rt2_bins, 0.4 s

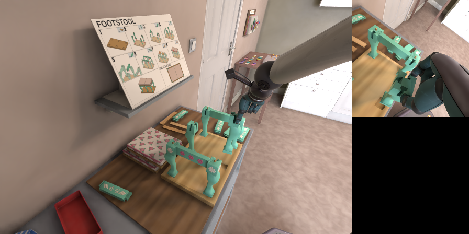R 480 -123 292, 19 6 -98, -6 -100 -7, 19, tips 13 23 124, 14 69 125, 6 45 63, -10 43 56, -22 42 51. Base. Camera 506 487 659, 30 -78 -55, -93 -36 1

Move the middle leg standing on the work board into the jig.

0 130 139 84 119 129 110 244 128 128 128 128 128 128 128 128 128 128 128 128 128 128 128 128 128 128
